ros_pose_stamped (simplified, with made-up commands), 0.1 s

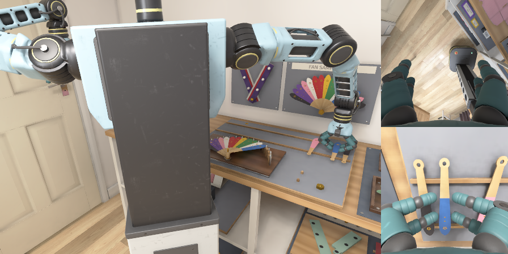R 192 -699 810, 0 0 -100, 72 70 0, 21, tips 19 -18 109, 19 18 109, -19 19 109, -19 -18 109. L 362 305 1165, 0 0 -100, 0 -100 0, 112, tips 19 66 131, 19 -66 131, -19 -66 131, -19 66 131. Base. Camera -574 8 1322, 91 -13 -40, -16 -99 -5
right_pose: {position: {x: 0.1917, y: -0.6992, z: 0.8100}, orientation: {x: -0.390, y: -0.921, z: 0.000, w: 0.001}}
right_gripper: {position: 0.0206}
right_thumb: {thumb_x: 0.0185, thumb_y: -0.0184, thumb_z: 0.1091}
right_index: {index_x: 0.0186, index_y: 0.0183, index_z: 0.1087}
right_middle: {middle_x: -0.0186, middle_y: 0.0186, middle_z: 0.1087}
right_ring: {ring_x: -0.0186, ring_y: -0.0180, ring_z: 0.1093}
left_pose: {position: {x: 0.3623, y: 0.3053, z: 1.1654}, orientation: {x: 1.000, y: 0.000, z: -0.001, w: 0.000}}
left_gripper: {position: 0.1117}
left_thumb: {thumb_x: 0.0186, thumb_y: 0.0661, thumb_z: 0.1310}
left_index: {index_x: 0.0186, index_y: -0.0661, index_z: 0.1310}
left_middle: {middle_x: -0.0186, middle_y: -0.0661, middle_z: 0.1310}
left_ring: {ring_x: -0.0186, ring_y: 0.0661, ring_z: 0.1310}
base: {forward: 0.0000, left: 0.0000, turn_left: 0.000}

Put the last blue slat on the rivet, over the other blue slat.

right_pose: {position: {x: 0.1918, y: -0.6992, z: 0.8047}, orientation: {x: -0.390, y: -0.921, z: 0.000, w: 0.001}}
right_gripper: {position: 0.0204}
right_thumb: {thumb_x: 0.0185, thumb_y: -0.0185, thumb_z: 0.1091}
right_index: {index_x: 0.0186, index_y: 0.0177, index_z: 0.1087}
right_middle: {middle_x: -0.0186, middle_y: 0.0186, middle_z: 0.1086}
right_ring: {ring_x: -0.0186, ring_y: -0.0181, ring_z: 0.1092}
left_pose: {position: {x: 0.3621, y: 0.3055, z: 1.1654}, orientation: {x: 1.000, y: 0.000, z: -0.001, w: 0.001}}
base: {forward: 0.0000, left: 0.0001, turn_left: 0.000}
